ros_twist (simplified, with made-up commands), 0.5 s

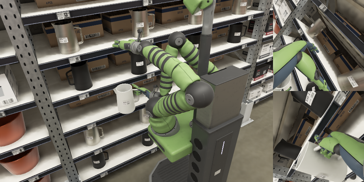R 377 254 1005, 38 92 -3, 92 -38 -11, 0, tips 55 104 110, 22 40 62, 5 39 63. L 358 237 1378, 85 -49 -18, -50 -87 3, 118, tips 15 27 141, 23 -110 144, 6 -110 144. Camera -712 705 1732, 78 -36 -52, -46 -88 -8

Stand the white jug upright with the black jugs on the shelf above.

right_twist: {linear: {x: 0.002, y: 0.072, z: 0.217}, angular: {x: -0.01, y: 0.00, z: -0.02}}
right_gripper: {position: 0.000}
right_thumb: {thumb_x: 0.000, thumb_y: 0.000, thumb_z: 0.000}
right_index: {index_x: 0.000, index_y: 0.000, index_z: 0.000}
right_middle: {middle_x: 0.000, middle_y: 0.000, middle_z: 0.000}
left_twist: {linear: {x: 0.000, y: -0.001, z: 0.000}, angular: {x: 0.00, y: 0.00, z: 0.00}}
left_gripper: {position: 0.118}
left_thumb: {thumb_x: 0.000, thumb_y: 0.000, thumb_z: 0.000}
left_index: {index_x: 0.000, index_y: 0.000, index_z: 0.000}
left_middle: {middle_x: 0.000, middle_y: 0.000, middle_z: 0.000}
